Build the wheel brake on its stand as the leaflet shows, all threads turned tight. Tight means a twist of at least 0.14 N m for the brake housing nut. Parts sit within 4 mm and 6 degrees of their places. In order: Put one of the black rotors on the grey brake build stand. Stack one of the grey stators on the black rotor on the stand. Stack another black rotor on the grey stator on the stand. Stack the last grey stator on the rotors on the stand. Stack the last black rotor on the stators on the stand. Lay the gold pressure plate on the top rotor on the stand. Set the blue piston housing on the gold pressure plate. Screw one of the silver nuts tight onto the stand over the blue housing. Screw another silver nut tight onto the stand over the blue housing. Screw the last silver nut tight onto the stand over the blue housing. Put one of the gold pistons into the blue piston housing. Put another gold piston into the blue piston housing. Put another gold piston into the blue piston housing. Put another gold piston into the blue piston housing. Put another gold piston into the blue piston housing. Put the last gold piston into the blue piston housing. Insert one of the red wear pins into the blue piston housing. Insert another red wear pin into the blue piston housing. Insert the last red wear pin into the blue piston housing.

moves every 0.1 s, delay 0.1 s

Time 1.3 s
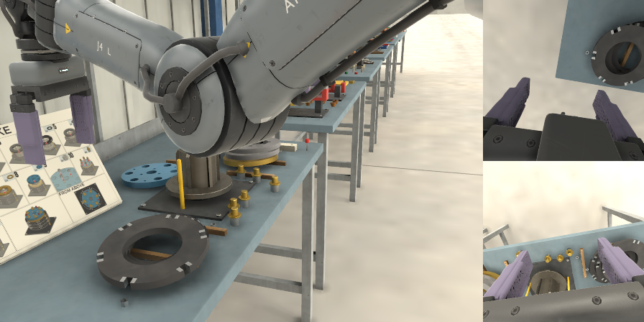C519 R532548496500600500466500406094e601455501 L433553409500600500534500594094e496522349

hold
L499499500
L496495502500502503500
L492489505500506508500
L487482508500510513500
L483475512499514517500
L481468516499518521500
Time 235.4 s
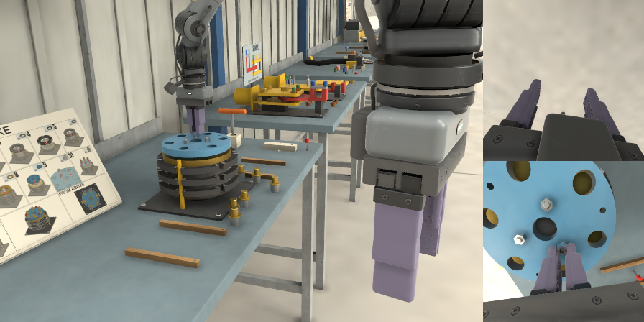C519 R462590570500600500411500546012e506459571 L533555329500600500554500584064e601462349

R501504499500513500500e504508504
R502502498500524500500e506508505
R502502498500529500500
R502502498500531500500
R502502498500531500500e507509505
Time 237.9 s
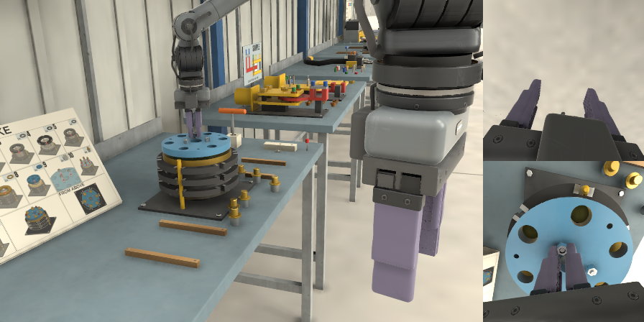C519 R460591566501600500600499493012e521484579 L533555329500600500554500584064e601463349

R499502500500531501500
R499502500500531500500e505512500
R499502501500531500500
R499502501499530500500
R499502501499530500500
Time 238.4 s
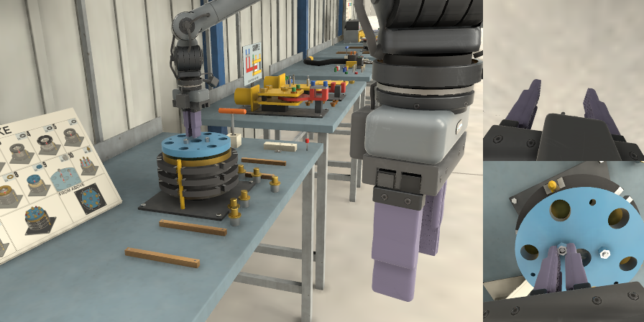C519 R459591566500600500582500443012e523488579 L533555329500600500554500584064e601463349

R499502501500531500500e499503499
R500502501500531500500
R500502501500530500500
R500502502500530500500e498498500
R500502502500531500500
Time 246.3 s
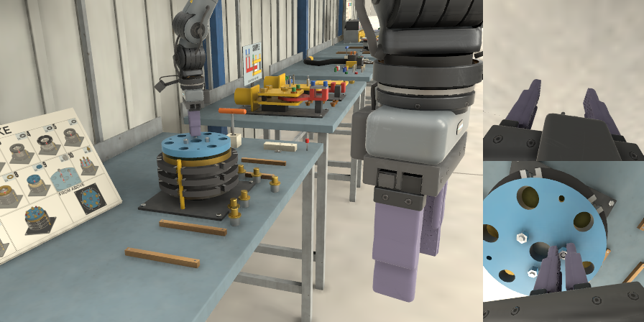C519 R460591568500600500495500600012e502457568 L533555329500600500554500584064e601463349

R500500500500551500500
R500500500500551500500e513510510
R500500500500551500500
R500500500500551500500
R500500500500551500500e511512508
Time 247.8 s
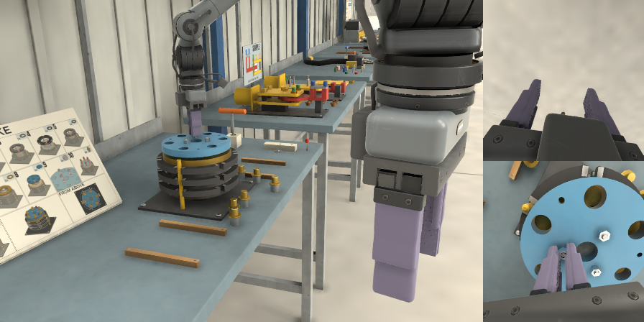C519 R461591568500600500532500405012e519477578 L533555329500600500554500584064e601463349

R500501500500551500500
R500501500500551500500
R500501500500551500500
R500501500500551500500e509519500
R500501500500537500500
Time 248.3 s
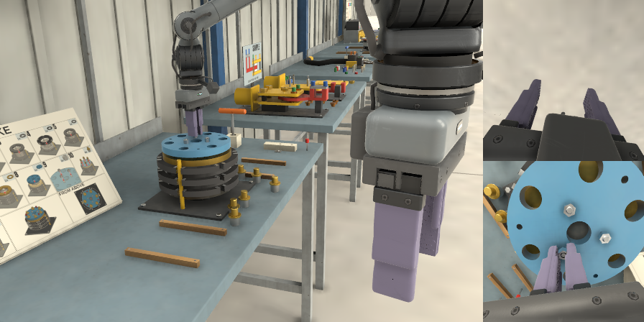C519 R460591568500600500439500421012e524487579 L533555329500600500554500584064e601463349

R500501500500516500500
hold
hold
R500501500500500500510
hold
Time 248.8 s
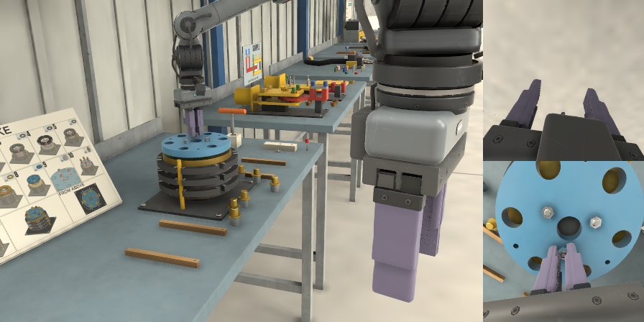C519 R460591568500600500416500446012e526491579 L533555329500600500554500584064e601463349

hold
hold
hold
hold
hold
hold
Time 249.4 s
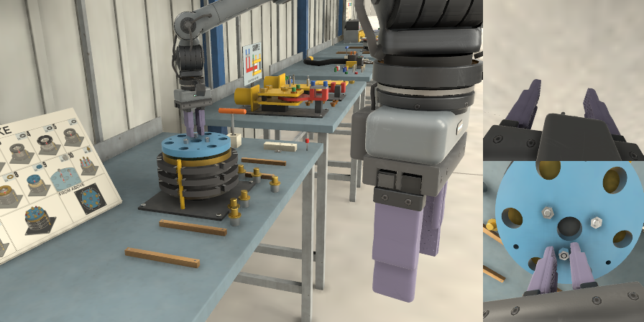C519 R461591568500600500416500446022e526491579 L533555329500600500554500584064e601463349

R500499500500494501500
R500499500500475500500
R500500500500456500500
R499500500500449500500e494484500
R501500500500448500500
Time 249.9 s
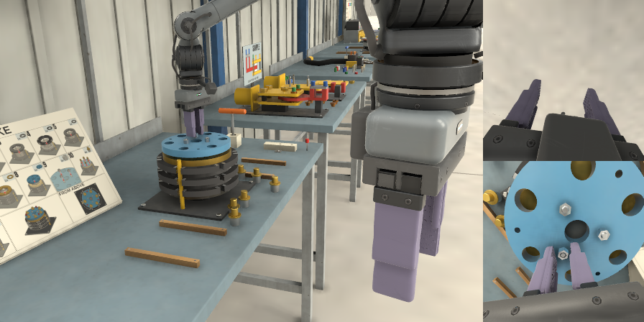C519 R460591568500600500458500409022e523485579 L533555329500600500554500584064e601463349

R500500500500448500500
R499500500500448500500
R500500500500448500500e491484498
R500500500500448500500
R500500500500448500500
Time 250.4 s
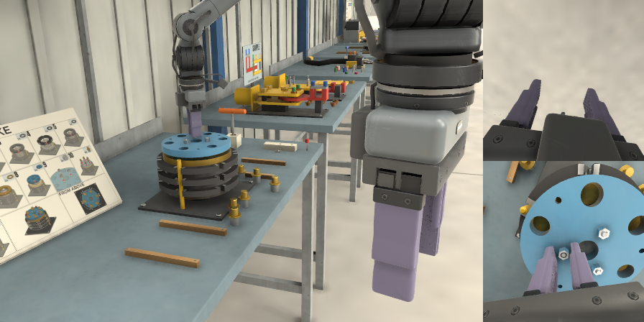C519 R461591568500600500545500411022e519477578 L533555329500600500554500584064e601463349

R500500500500448500500e491484496
R500499500500448500500
R500500500500448500500
R499500500500448500500e490487494
R500500500500448500500
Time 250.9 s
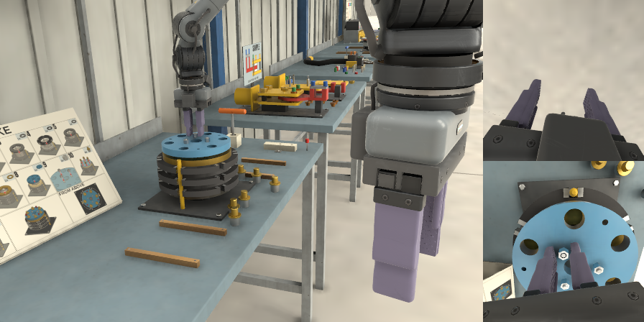C519 R460591568500600500600500490022e512468575 L533555329500600500554500584064e601463349

R500500500500448500500
R500500500500448500500e489487492
R500500500500448500500
R500500500500448500500e490490492
R500500500500448500500
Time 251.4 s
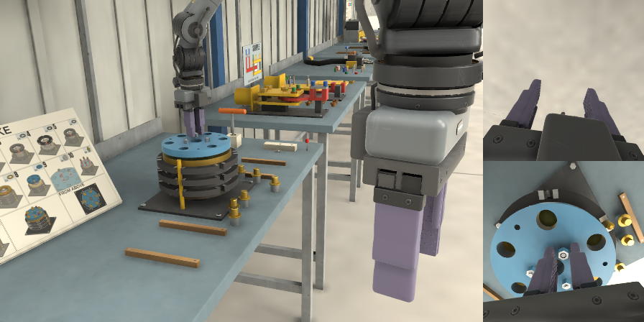C519 R461591568500600500561500579022e506461571 L533555329500600500554500584064e601463349

R500499500500448500500
R500499500500448500500e491491492
R500500500500448500500
R500500500500448500500
R500500500500448500500e490494491
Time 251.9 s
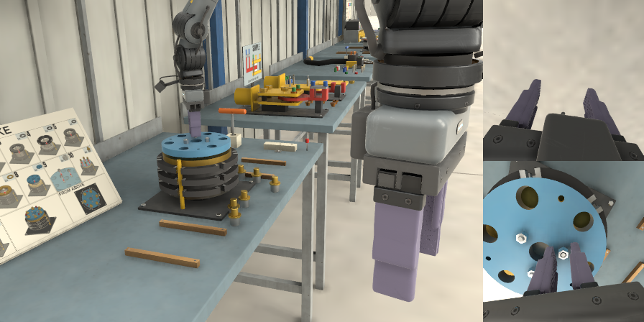C519 R461591568500600501466499594022e500456566 L533555329500600500554500584064e601463349

R499500500500448500500
R500500500500453500500
R500500500500472500500
hold
R500500500500499500500
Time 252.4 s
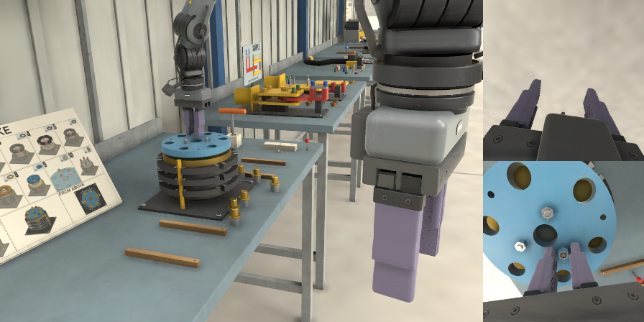C519 R461591568500600500411500545022e494453562 L533555329500600500554500584064e601463349

R500500500500500500486
hold
hold
hold
hold
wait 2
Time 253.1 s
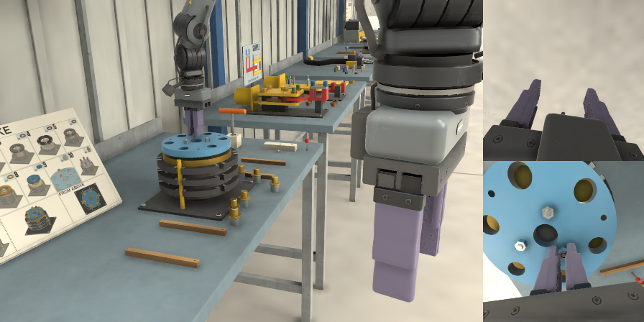C519 R461591568500600500411500545012e494453562 L533555329500600500554500584064e601463349

hold
R500500500500505500496
R500500500500525500500e507504507
R500500500500544500500
R500500500500551500500
R500500500500551500500e511507510
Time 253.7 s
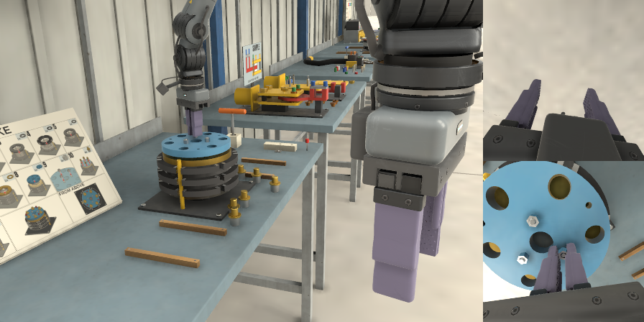C519 R460591568500600500441500580012e497454564 L533555329500600500554500584064e601463349

R500500500500552500500
R500500500499552501500
R500500500500552501500e511510510
R500500500500552500500
R500500500500552500500
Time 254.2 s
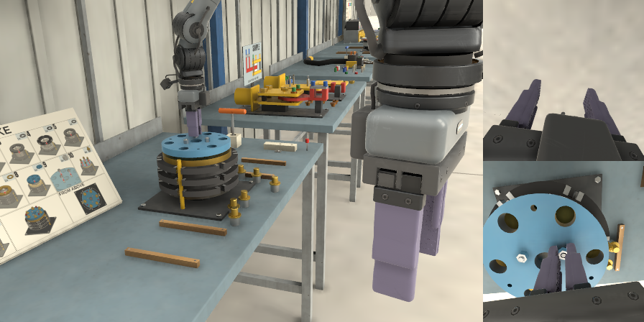C519 R460591568500600500536500593012e503458569 L533555329500600500554500584064e601463349

R500500500500552500500e511512509
R500500500500552500500
R500501500500552500500
R500501500500553500500e513515509
R500501500500553501500
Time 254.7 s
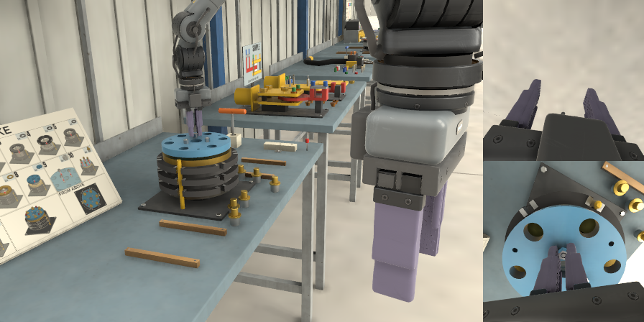C519 R460591568500600500598499520012e509464573 L533555329500600500554500584064e601463349

R500501500500552501500
R500501500500552500500
R500501499500552500500e513517507
R500501500500552500500
R500501500500552500500
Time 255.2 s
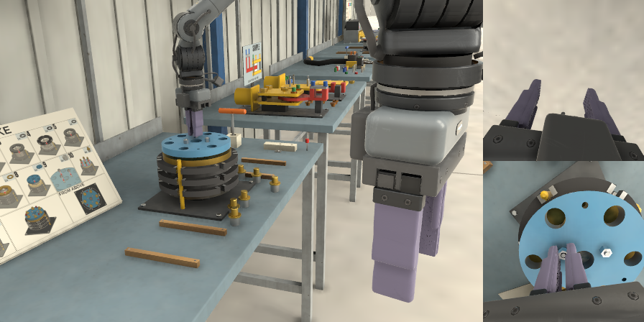C519 R461591568500600500569500427012e516473577 L533555329500600500554500584064e601463349

R500501500500552501500
R500501500500552501500e513520504
R500501500500552500500
R500501500500552500500
R500501500500552500500
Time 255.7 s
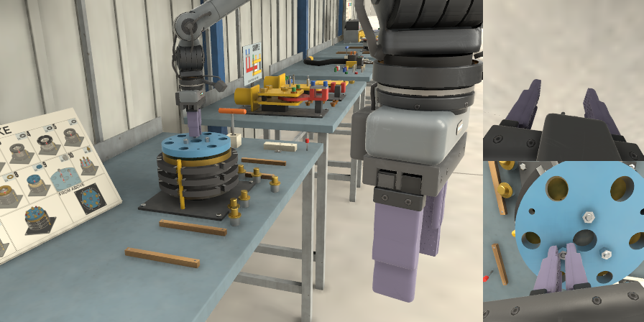C519 R461591568500600500475500403012e522483579 L533555329500600500554500584064e601463349

R500501500500552501500e511518501
R500501500500547501500
R500501500499527500500
R500501500499509500500
R500501500500501500500
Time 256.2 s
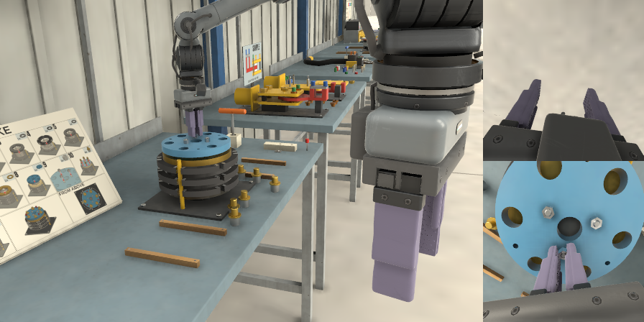C519 R460591568500600500416500446012e526490579 L533555329500600500554500584064e601463349

hold
R500501500500499500510
hold
hold
hold
hold
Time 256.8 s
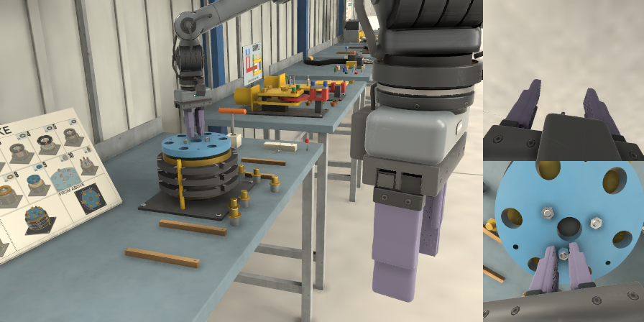C519 R461591568500600500416500446022e526491579 L533555329500600500554500584064e601463349

hold
R500499500500495500500
R500500500500475500500
R499500500500456500500e494487500
R500500500500449500500
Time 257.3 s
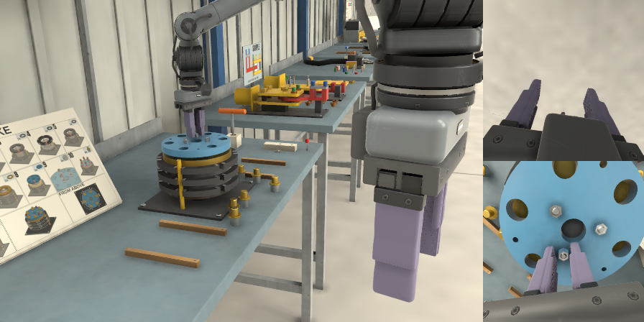C519 R460591568500600500441500420022e524487579 L533555329500600500554500584064e601463349

R501500500500448500500
R500500501500448500500e491484499
R499499500500448500500
R500499500500448500500
R500500500500448500500
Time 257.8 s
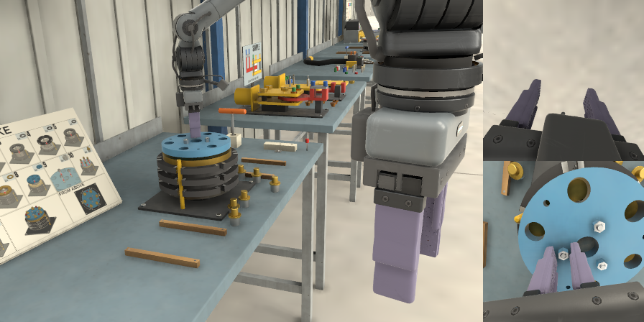C519 R461591568500600500527500404022e520480579 L533555329500600500554500584064e601464349

R500500500500448500500e490485496
R500500500500448500500
R500501500500448500500
R500500500500448500500e489487494
R500499500500448500500
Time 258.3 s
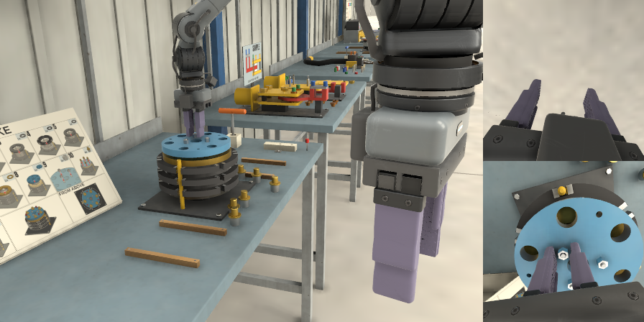C519 R461592568500600500596500471022e513470576 L533555329500600500554500584064e601463349

R500500500500448500500
R500500500500448500500e490488493
R500500500500448500500
R500500500500448500500
R499499500500448500500e490489492
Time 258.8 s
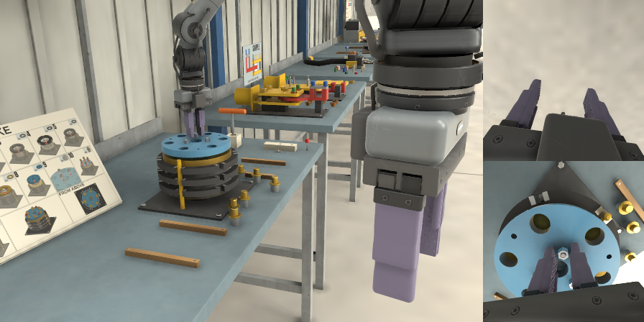C519 R461591568500600500569500572022e506461571 L533555329500600500554500584064e601463349

R500500500500448500500
R500500500500448500500
R500500500500448500500e489492491
R500500500500448500500
R500500500500448500500
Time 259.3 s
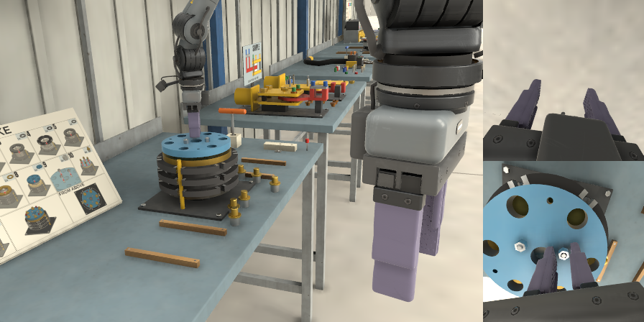C519 R460591568500600500486500599022e501457567 L533555329500600500554500584064e601463349

R500500500500448500500e491494491
R500500500500448500500
R500500500500453500500
R500500500500472499500
hold
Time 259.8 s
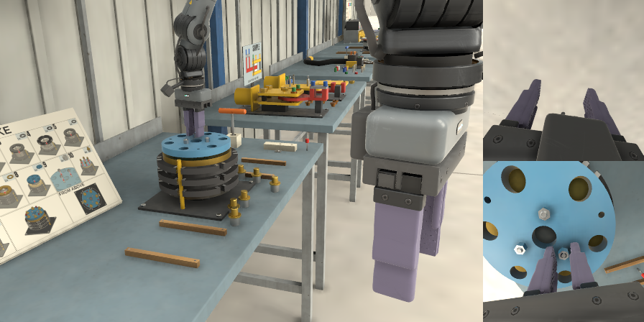C519 R461591568500600500411500546022e494453562 L533555329500600500554500584064e601463349

hold
R500500500500500500486
hold
hold
hold
hold
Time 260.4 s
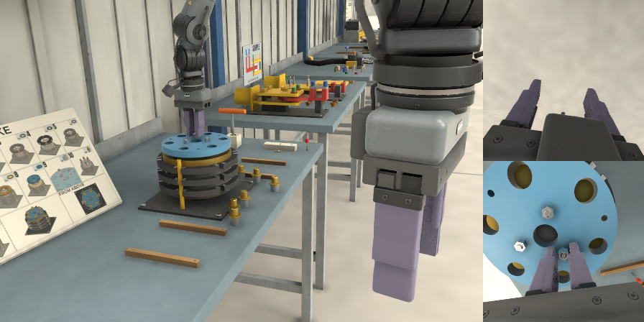C519 R461591568500600500411500545013e494453561 L533555329500600500554500584064e601463349

hold
R500500500500506500496
R500500500500525501500e508503508
R500500500500543501500
R500500500500551500500
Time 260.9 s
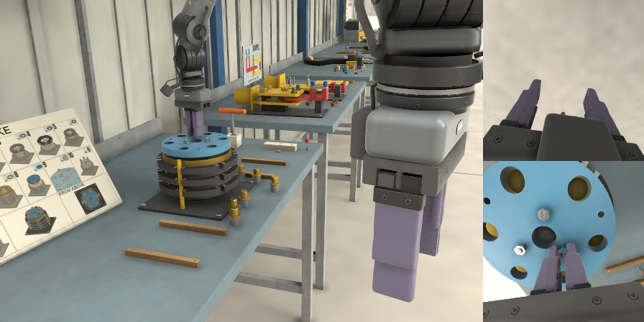C519 R461591568500600500420500560012e495454563 L533555329500600500554500584064e601463349

R500500500500552500500e511507510
R500500500500552500500
R500500500500552500500
R500500500500552501500e511510510
R500500500500552501500
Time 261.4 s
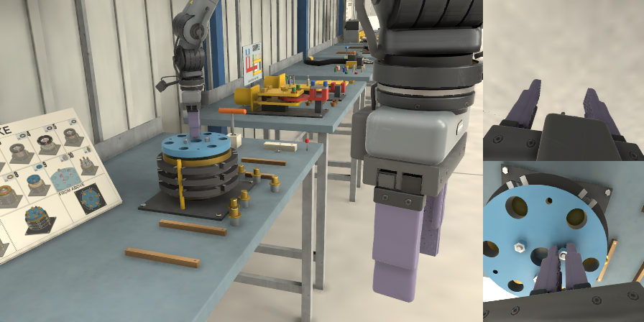C519 R460591568500600500507500600012e501458568 L533555329500600500554500584064e601463349

R500500500500552500500
R500500500500552500500e513511510
R500500500500552500500
R500500500500552500500
R500500500500552501500e514513509
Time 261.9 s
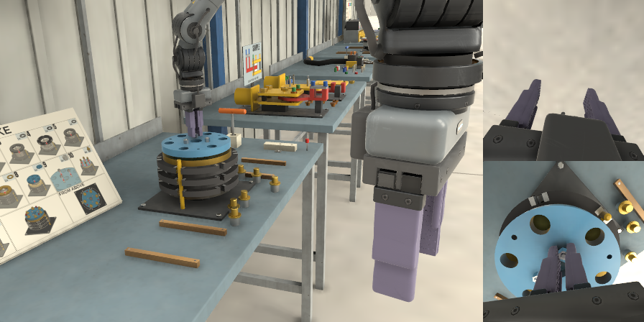C519 R460591568500600500588499548012e508464573 L533555329500600500554500584064e601463349

R500500500500552501500
R500500500499552500500
R500500500499552500500e511516506
R500500500500552500500
R500500500500552500500
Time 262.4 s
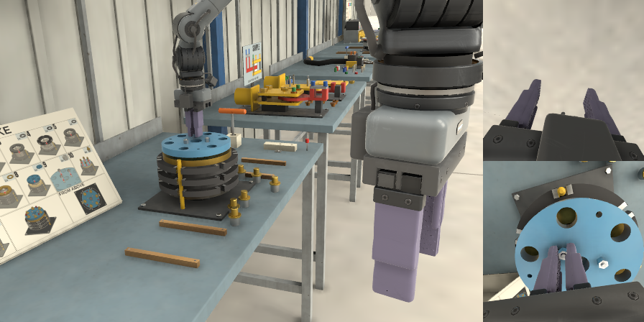C519 R461592568500600500587500451012e514471577 L533555329500600500554500584064e601463349

R500500500500552500500e512519506
R500500500500552500500
R500500500500552500500
R500500500500552500500
R500500500500552500500e511519502
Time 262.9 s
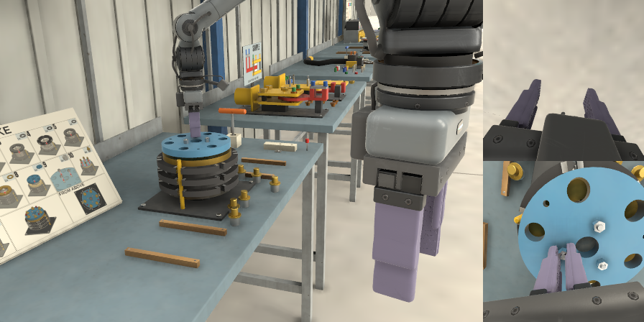C519 R461592568500600500496500400012e521482579 L533555329500600500554500584064e601463349

R500500500500552501500
R500501500500553501500
R500501500500547500500
R500501500500527500500
R500501500500509500500
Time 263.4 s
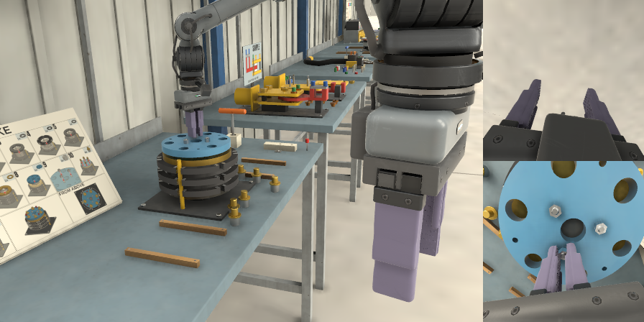C519 R460592568500600500418500443012e526490579 L533555329500600500554500584064e601463349

hold
hold
R500501500500499500510
hold
hold
hold
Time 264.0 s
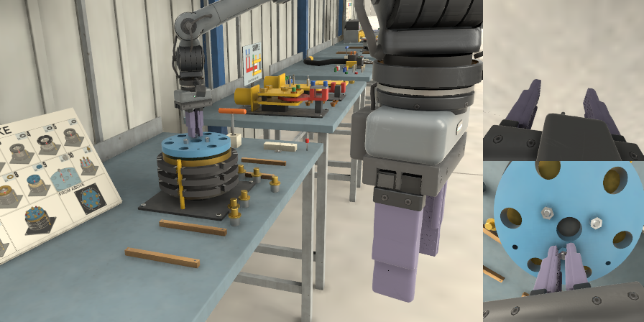C519 R461592568500600500416500446021e526491579 L533555329500600500554500584064e601463349

R500500500
R500499500500500500500
R500500500500495500500
R500500500500475500500e497495500
R500500500500456500500
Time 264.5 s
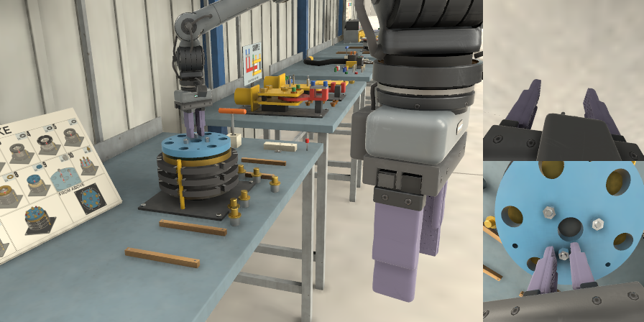C519 R461592568500600500426500432022e525489579 L533555329500600500554500584064e601463349

R500500500500449500500
R500500500500448500500
R500500500500448500500e491485499
R500500500500448500500
R500499500500448500500
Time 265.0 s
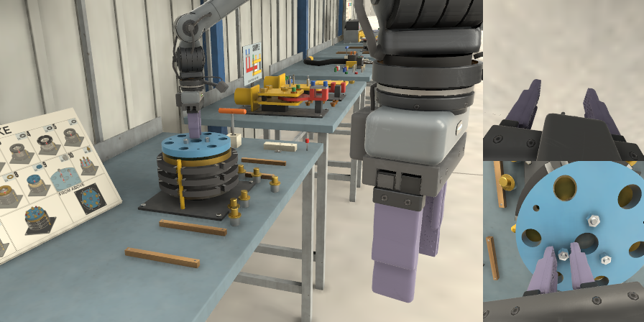C519 R461592568500600500507500400022e521481579 L533555329500600500554500584064e601463349

R499499500500448500500
R500500500500448500500e490485496
R500500500500448500500
R500500500500448500500
R500500500500448500500e489487494
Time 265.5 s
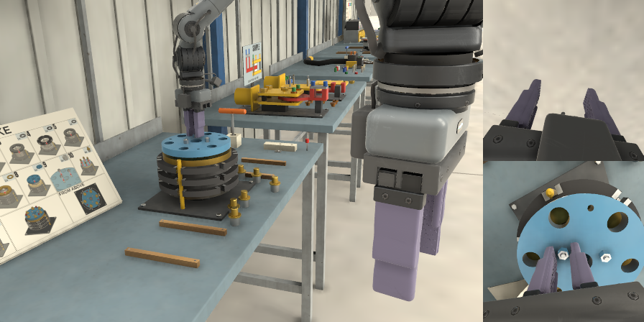C519 R460592568500600500592500461022e513470576 L533555329500600500554500584064e601463349

R500500500500448500500
R500500500500448500500
R500500500500448500500e490487493
R500500500500448500500
R500500500500448500500
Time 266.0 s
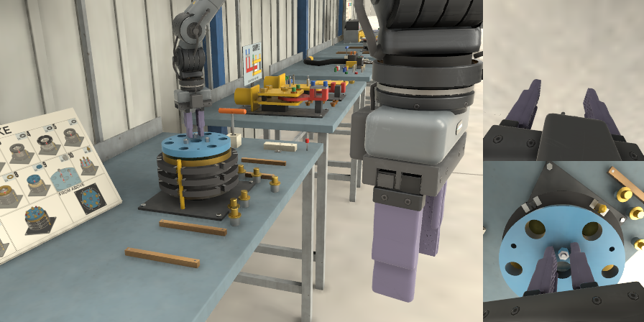C519 R461592568500600500587500549022e508464573 L533555329500600500554500584064e601463349

R499499500500448500500e491490493
R500500500500448500500
R500500500500448500500
R500500500500448500500
R499500500500448500500e492491492
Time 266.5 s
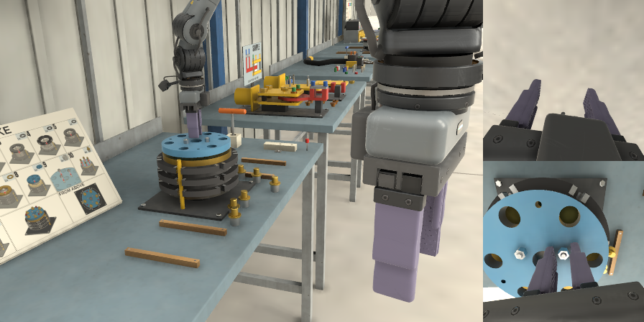C519 R460592568500600500505500600022e502458568 L533555329500600500554500584064e601463349

R500500500500448500500
R500500500499448500500
R500500500500448500500
R500500500500453500500e493495493
R500500500500472500500
